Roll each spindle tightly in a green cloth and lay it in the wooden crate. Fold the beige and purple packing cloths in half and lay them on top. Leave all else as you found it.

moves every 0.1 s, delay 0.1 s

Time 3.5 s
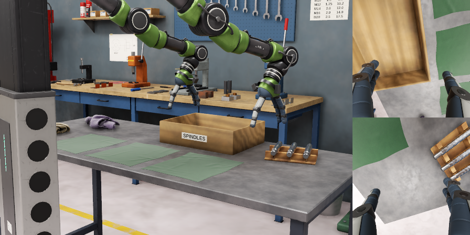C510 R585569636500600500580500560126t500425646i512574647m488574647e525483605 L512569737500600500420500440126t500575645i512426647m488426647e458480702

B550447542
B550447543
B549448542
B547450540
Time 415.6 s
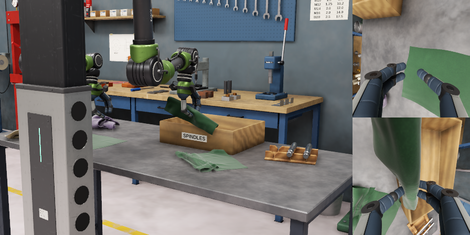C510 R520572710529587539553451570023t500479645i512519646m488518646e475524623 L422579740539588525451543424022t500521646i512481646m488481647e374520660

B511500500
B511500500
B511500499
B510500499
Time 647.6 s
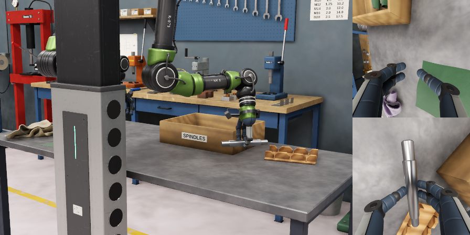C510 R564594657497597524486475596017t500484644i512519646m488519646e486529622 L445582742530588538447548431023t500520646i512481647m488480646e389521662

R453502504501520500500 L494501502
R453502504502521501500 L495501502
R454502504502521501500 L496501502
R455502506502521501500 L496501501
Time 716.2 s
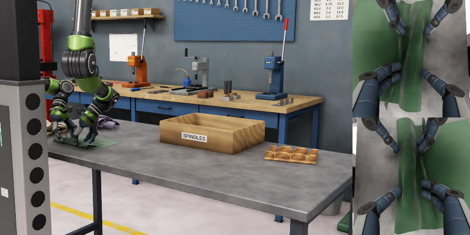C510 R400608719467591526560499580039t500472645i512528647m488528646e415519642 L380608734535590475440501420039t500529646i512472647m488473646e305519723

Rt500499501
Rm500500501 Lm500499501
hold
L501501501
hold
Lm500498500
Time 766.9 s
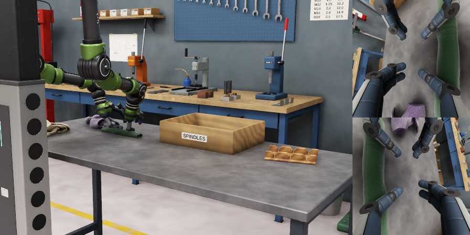C510 R452601783507566575547431556036t500472646i512525646m488525647e423524677 L435602797572566521453569444025t500523646i512481647m488481647e339524745

R495483495497501500500 L487475497501498502500t500499500
R493485494494502501500t500500501 L478476495500496504500t500497500
R491489495491503501500t500507501 L470479494500495506500t500497499
R490494495489504502500t500509501 L465482494500494508500
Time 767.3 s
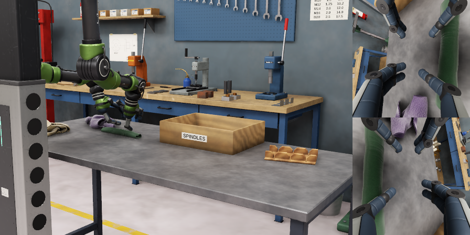C510 R451598782508567573547432557053t500460645i512530646m488530647e422525675 L433596797571567522453568444025t500524646i512481647m488481647e335525741

R490496495488504502500 L463483494501494509500
R490497495488504502500 L463483494501494509500
R489498495488504502500 L464483494500494509500
R489498495488504502500 L464483493500494508500
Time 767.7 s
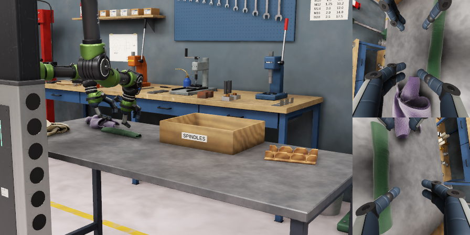C510 R448596780509576565551441562044t500468646i512530646m488530647e422524677 L421590795563573527451564441023t500521645i512481647m488481647e328524736

R489498496487504502500 L463484493500494508500
R488499496487504501500 L462485493501494508500
R487501498487503501500 L462487493501494508500
R486503500487503500500 L462489493501494508500
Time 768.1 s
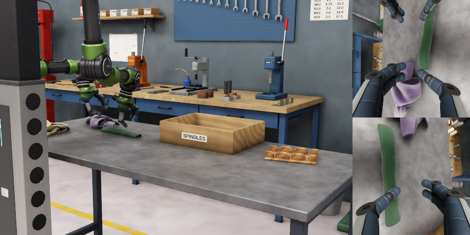C510 R445595779510584553555451568044t500469646i512530646m488530647e423524681 L409585794554578531449560438023t500521645i512481647m488481647e322523730

R486504501487503500500 L462490494501494508500
R486504501487503500500 L462490494501495507500
R485504501488503500500 L461490493501495507500
R486504502488503500500 L461490493501495507500
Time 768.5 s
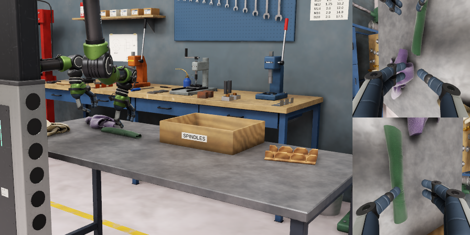C510 R440597779512592538558463573044t500469646i512530646m488530647e424523687 L395581792544583535448555435023t500521645i512481647m488481647e317522724

R486505502488503500500 L462491493501494507500
R487504502488503500500 L465491494501495507500
R488504502490502500500 L470493495501495506500
R491503501492502500500 L476494496501497505500
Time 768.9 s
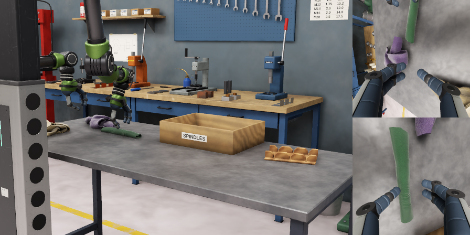C510 R436598779513596525560472575044t500469646i512530646m488530647e425522695 L382578790536585538448552432023t500521645i512481647m488481647e312520718

R494502500495501500500 L483496496
R496500499497501500500 L491497497500499502500
hold
hold
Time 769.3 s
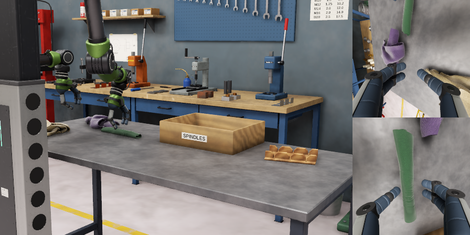C510 R433599780514598517561478576044t500469646i512530646m488530647e425520700 L376577789531586540448550431023t500521645i512481647m488481647e310518715

hold
hold
R501503498499502501500
R501507496497504503500
R501512496495504504500
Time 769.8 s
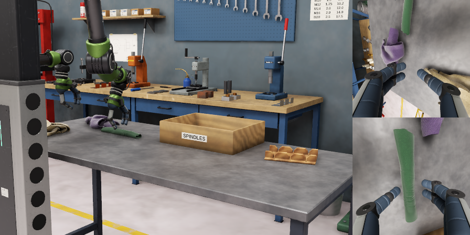C510 R433600779514598516562479575044t500469646i512530646m488530647e425520700 L376577789530587539448550431023t500521645i512481647m488481647e310518715

R501514498494502505500
R500516499494501505500
R500516499494500506500
R500514499495500505500
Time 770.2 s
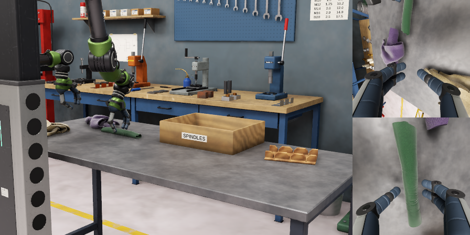C510 R433605779509599509565488575044t500469646i512530646m488530647e426519705 L376577789530587539448550431023t500521645i512481647m488481647e310518715

R501510499
R500506499498500502500
R500504499
hold
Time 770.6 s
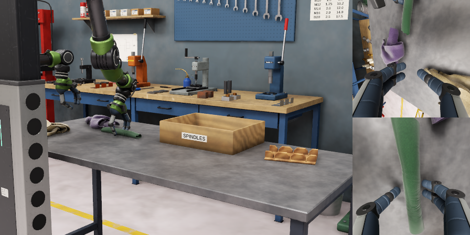C510 R433608778505600505566493575044t500469646i512530646m488530647e428516711 L376577789530587539448550431023t500521645i512481647m488481647e310518715

hold
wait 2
R500500499500500500500t500505500i500495500m500495500
hold
Rt500505500m500495500
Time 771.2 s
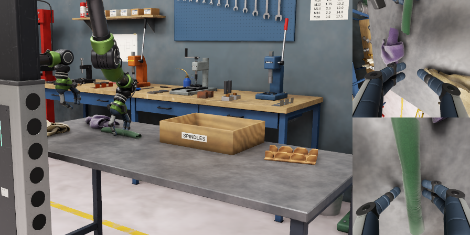C510 R433609778504600505566494575043t500469646i512529646m488529647e428516712 L376577789530587539448550431023t500521645i512481647m488481647e310518715

Rt500506500i500495500m500495500
Rt500505500i500495500m500495500
Rt500505500i500495500m500495500
Rt500505500i500495500m500495500
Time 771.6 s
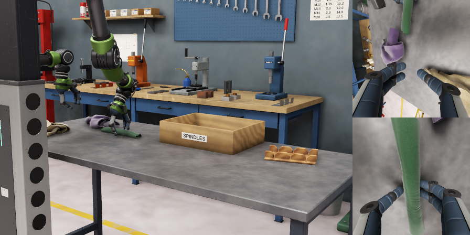C510 R433609778504600504566494575030t500476646i512523647m488523647e428516712 L376577789530587539448550431023t500521645i512481647m488481647e310518715

Rt500505500i500495500m500495500
Rt500506500i500495500m500494500
Rt500506499i500494499m500493499
Rt500502499i500496499m500496499
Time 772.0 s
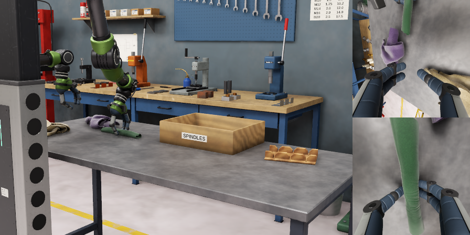C510 R434608779504600505566494575024t500479647i512521648m488521648e428516712 L376577789530587539448550431023t500521645i512481647m488481647e310518715

Rt500514495i500488496m500488496
Rt500525488i500479492m500479492
Rt500534482i500473488m500472488
hold
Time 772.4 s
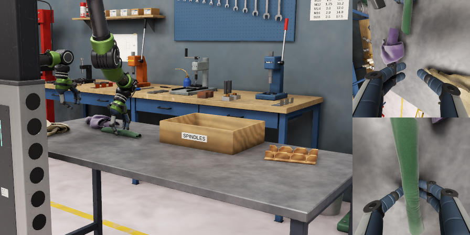C510 R434609778504600505566494575023t500480646i512521647m488521647e428516712 L376577789530587539448550431023t500521645i512481647m488481647e310518715

hold
R499500499
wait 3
R500501499
hold
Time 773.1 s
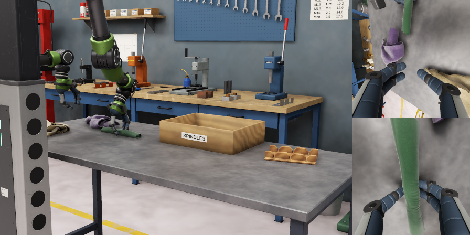C510 R433609778504600505566494575023t500481645i512521647m488521647e428516712 L376577789530587539448550431023t500521645i512481647m488481647e310518715

hold
Rt500532483
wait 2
R500498499501500499500
R500496499502500499500
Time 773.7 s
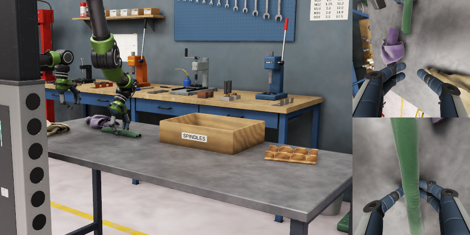C510 R433609778504600505566494575023t500481645i512521647m488521647e428516712 L376577789530587539448550431023t500521645i512481647m488481647e310518715

R499491498503500497500
R499487498504500496500
R499484498505500496500
R499484499505500496500
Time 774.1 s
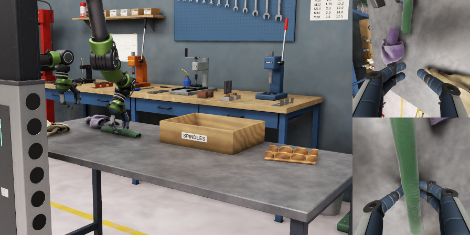C510 R433607778507599508566489575023t500481645i512521647m488521647e427517708 L376577789530587539448550431023t500521645i512481647m488481647e310518715

R500486499504500497500
hold
hold
hold
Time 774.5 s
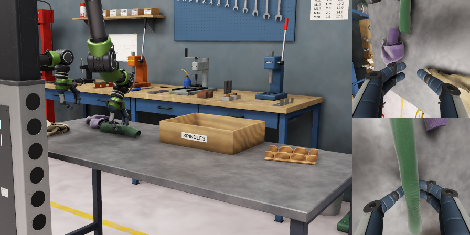C510 R433603778510599512565484574023t500481645i512521647m488521647e426519703 L376577789530587539448550431023t500521645i512481647m488481647e310518715

hold
hold
R500491498502500498500
R502485498504500497500
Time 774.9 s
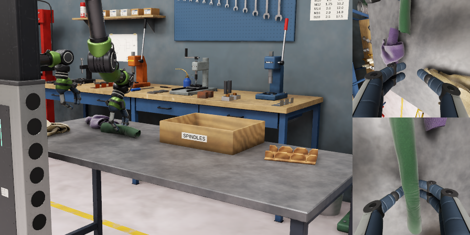C510 R433603778510599512565484574023t500481645i512521647m488521647e426519703 L376577789530587539448550431023t500521645i512481647m488481647e310518715

R504475498507500494500
R507468497509500492500
R512461496510499490500
R517459494511499490500
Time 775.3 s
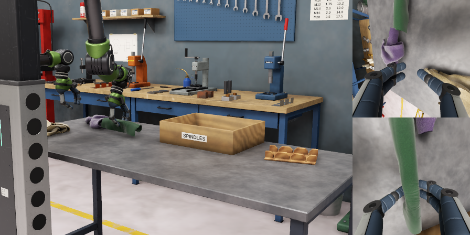C510 R435596778517597519564475573023t500481645i512521647m488520647e425521698 L376577789530587539448550431023t500521645i512481647m488481647e310518715

R523458492511498490500
R527460491511498491500
R531463489510498491500
R534467488509498492500
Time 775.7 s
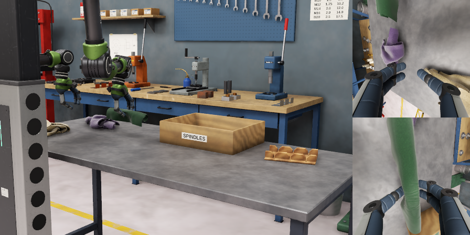C510 R443583777526591531559459570023t500481645i512521647m488520647e423523687 L376577789530587539448550431023t500521645i512481647m488481647e310518715

R537472487508498493500
R540476485506498494500
R542480484505498495500
R543483484504499496500
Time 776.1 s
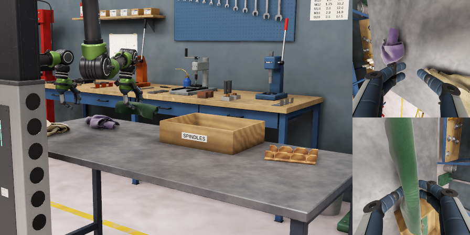C510 R455574773531586540554449567023t500481645i512520647m488520647e423524680 L376577789530587539448550431023t500521645i512481647m488481647e310518715

R544488484503499497500
R544492483502499498500
R542495484
R539497486
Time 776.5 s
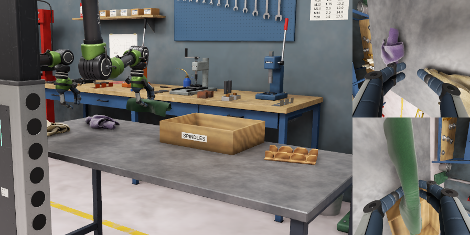C510 R470571768533584543551446566023t500481645i512520647m488520647e423524678 L376577789530587539448550431023t500521645i512481647m488481647e310518715

R532498488500499499500
R524498491
R514498494
hold
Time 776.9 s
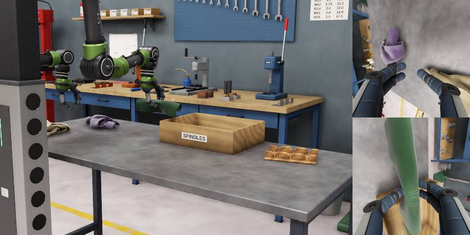C510 R480571764533584544551446567023t500481645i512520647m488520647e425524679 L376577789530587539448550431023t500521645i512481647m488481647e310518715

hold
hold
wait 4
B500499500
B501497500
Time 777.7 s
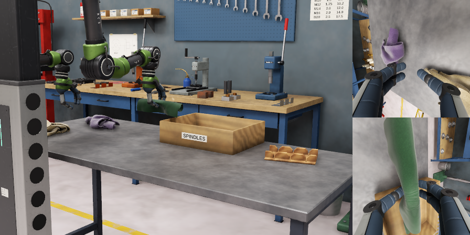C510 R481571764533584543550445567023t500481645i512520647m488520647e425524680 L376577789530587539448550431023t500521645i512481647m488481647e310518715

B501496500
B501495500
B501493500
B502492500
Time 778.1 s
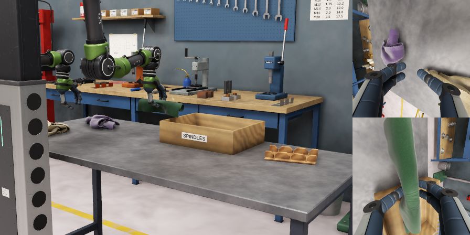C510 R482571764533584543550445567023t500480645i512520647m488520647e427524679 L377577788530587539448550431023t500521645i512481647m488481647e312518714

B502491500
B502491500
B502490500
B502490500
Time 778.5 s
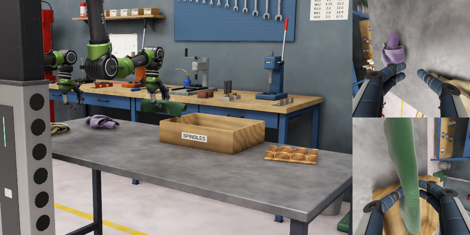C510 R486571762533584543550445567023t500480645i512520647m488520647e430524678 L381577787530587539448550431023t500521645i512481647m488481647e315518713

B502489500
B502489500
B503489500
B503490500
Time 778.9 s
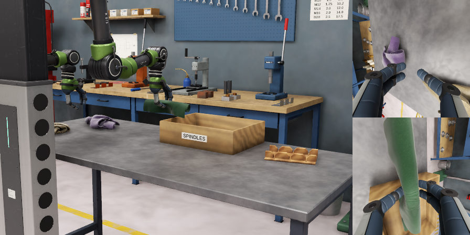C510 R490571760533584543550445567023t500480645i512520647m488520647e434524676 L384577785530587539448550431023t500521645i512481647m488481647e319518711

R499497499 B502490500
B502491500
B502491500
B502493500
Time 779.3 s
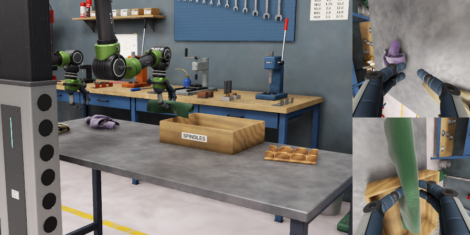C510 R494571759533584543550446567023t500480645i512520647m488520647e438524674 L388577783530587539448550431023t500521645i512481647m488481647e323518709

B501494500
B501495500
hold
B500498500
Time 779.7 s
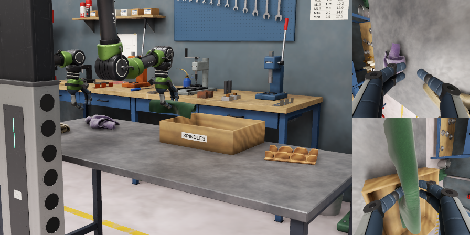C510 R496571757533584543550445567023t500480645i512520647m488520647e440524673 L391577782530587539448550431023t500521645i512481647m488481647e325518708

hold
B500498500
B501498500
B501496500
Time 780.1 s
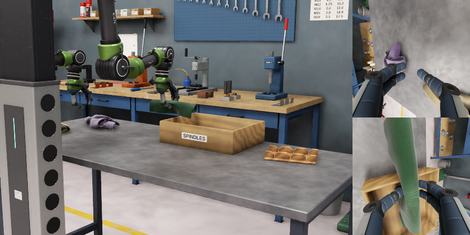C510 R497571757533584543550445567023t500480645i512520647m488520647e441524672 L391577781530587539448550431023t500521645i512481647m488481647e326518707

B501495500
B501493500
B502493500
B502492500
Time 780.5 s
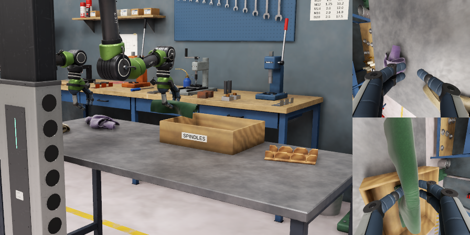C510 R498571756533584543550445567023t500480645i512520647m488520647e442524672 L393577781530587539448550431023t500521645i512481647m488481647e328518707

B502491500
R499498499 B502490500
B502489500
B502489500
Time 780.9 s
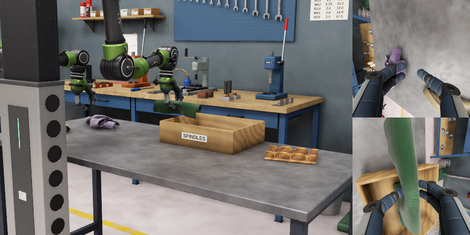C510 R501571755533584543550445567023t500480645i512520647m488520647e446524670 L396577779530587539448550431023t500521645i512481647m488481647e331518705

B503489500
B503490500
B502490500
B502490500
